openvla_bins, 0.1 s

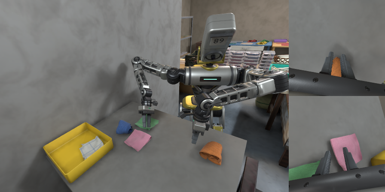R 15 185 881, 1 98 -19, -62 -14 -77, 32. L 245 214 692, -7 90 42, 32 -38 87, 20. Base. Camera 637, -8 -89 -45

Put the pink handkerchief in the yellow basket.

130 130 130 126 122 128 75 128 128 128 128 128 128 46 128 128 128
